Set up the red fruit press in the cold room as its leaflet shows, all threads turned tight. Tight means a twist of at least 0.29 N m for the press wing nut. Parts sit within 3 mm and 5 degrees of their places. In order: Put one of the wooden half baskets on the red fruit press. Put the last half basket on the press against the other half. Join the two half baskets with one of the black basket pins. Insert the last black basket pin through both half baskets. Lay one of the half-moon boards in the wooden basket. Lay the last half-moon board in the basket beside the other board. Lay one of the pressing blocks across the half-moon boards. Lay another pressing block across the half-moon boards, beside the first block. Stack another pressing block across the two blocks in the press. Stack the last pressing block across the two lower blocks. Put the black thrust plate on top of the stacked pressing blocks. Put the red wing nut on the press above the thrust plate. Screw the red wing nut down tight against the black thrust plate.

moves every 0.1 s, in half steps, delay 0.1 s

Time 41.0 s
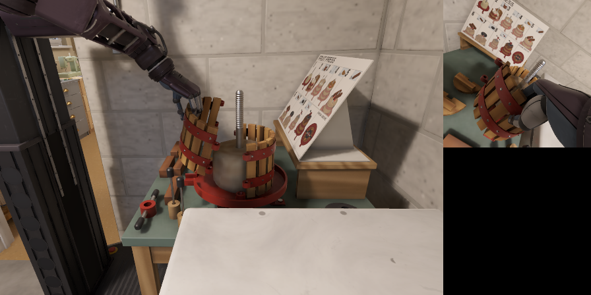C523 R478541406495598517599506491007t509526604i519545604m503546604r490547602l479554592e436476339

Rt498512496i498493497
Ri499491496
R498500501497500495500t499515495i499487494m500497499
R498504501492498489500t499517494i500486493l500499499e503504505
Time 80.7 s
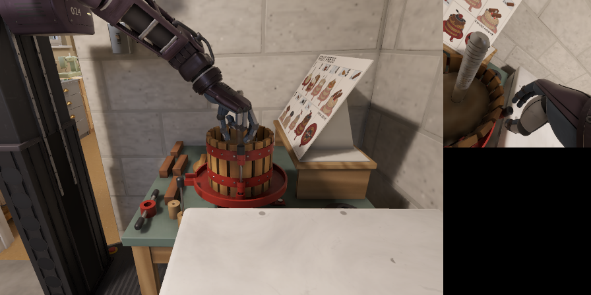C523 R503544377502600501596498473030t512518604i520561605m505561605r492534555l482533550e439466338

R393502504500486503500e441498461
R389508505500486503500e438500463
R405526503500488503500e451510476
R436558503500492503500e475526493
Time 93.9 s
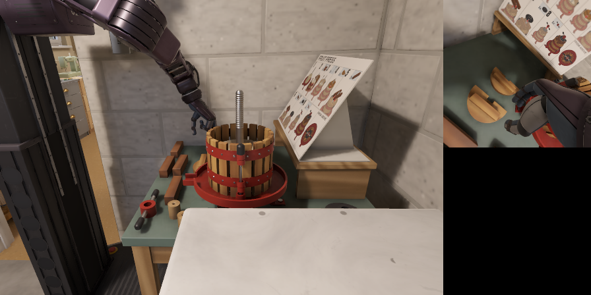C523 R481572447473596502596527495033t512517604i520562605m505562605r491534556l482533550e458494389

R495586503500502500500e472546534
R496566501e478534528
R498530501e488516514
hold
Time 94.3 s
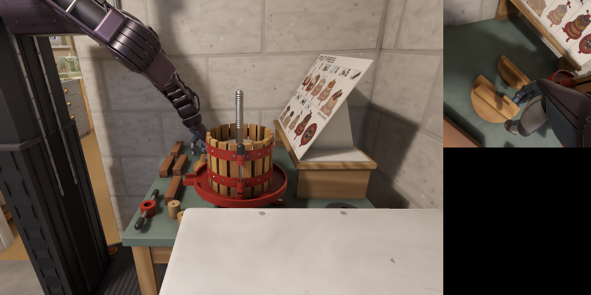C523 R480588448472596502596528494033t512517604i520562605m505562605r491534556l482533550e453501394

hold
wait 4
R500500500
hold
R501500502
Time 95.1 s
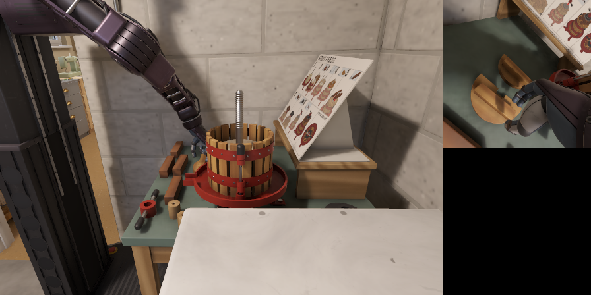C523 R480588448472596502596528494033t512517604i520562605m505562605r491534556l482533550e453501394

hold
hold
R498518501
R497536500
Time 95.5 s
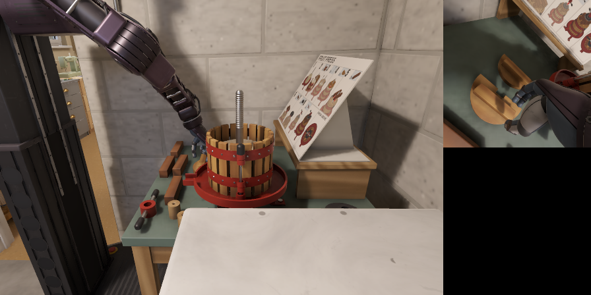C523 R481590448472596502596528494033t512517604i520562605m505562605r491534556l482533550e453501395

R497542500500498500500
R498536501
R498522501
hold
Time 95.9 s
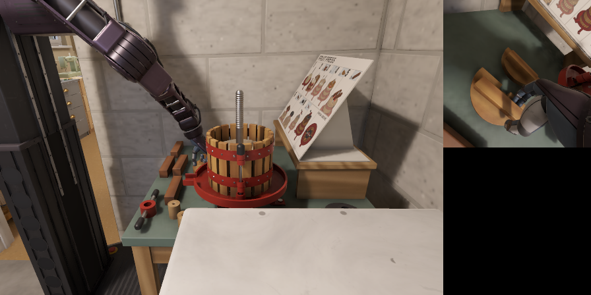C523 R481597447472596502596528495033t512517604i520562605m505562605r491534556l482533550e450505399

hold
Rt500505500i500496500m500495500
hold
Ri500496500m500495500
Rt500504500i500496500m500495500
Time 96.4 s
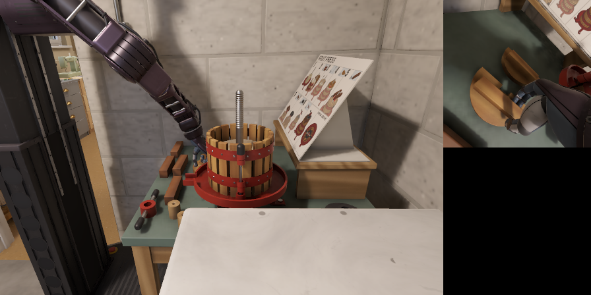C523 R481597447472596502596528495024t512521604i520558605m505557605r491534556l482533550e450505399

Ri500496500m500495500
Rt500503500i500496500m500497500
Rt500501500i499500500m500499499
Rt501512497i499496499m500495498r500500499l500500499
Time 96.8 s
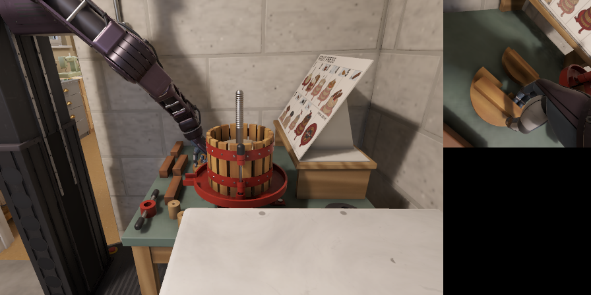C523 R480597447472596502596528495021t512522604i519555605m505555605r491534555l482533550e449505399

Rt503523492i499491497m500490495r500500497l500500498
Rt503529488i499486495m499486494l501500498
R498496501l501501498
R500480500m499485494r500500498l501501498
R500464500t503527489i498486495r500500498
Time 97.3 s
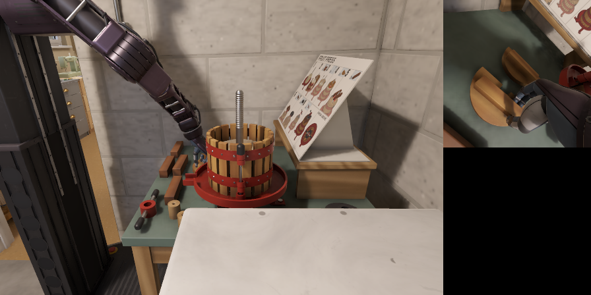C523 R480596447472596502596528495017t513525604i520554605m505554605r492534553l482534547e450505398

R498458501r500500498l500500498e521476481
R498462501m499485493r500500498l500500498
R500476503
Rr500500498l500500498
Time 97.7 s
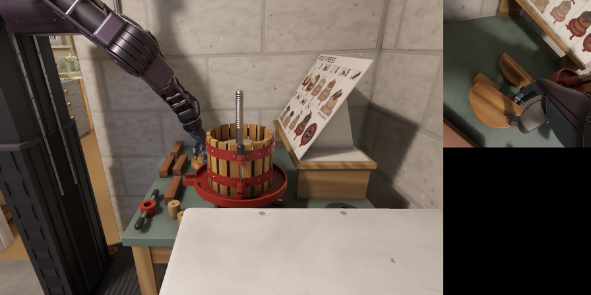C523 R480589447472596502596528495017t513525604i521554605m505554605r492534550l482534545e453501394

hold
hold
R499480506500478500500r500501499l500501499
R498462511500456500500
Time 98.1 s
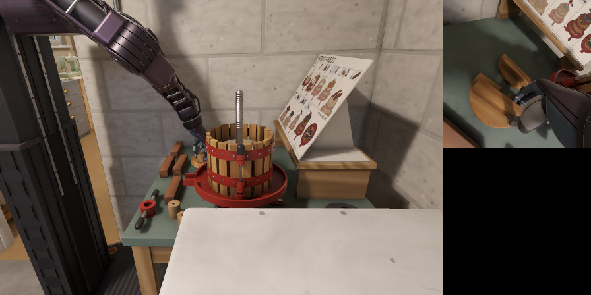C523 R480587448472596500596528501017t513525604i521554605m505554605r492534549l482534543e454499393

R496454512500448500500
R495454513500446500500e530456487
R496452515500446500500r500501499e525456487
R496452515500446500500e519466485
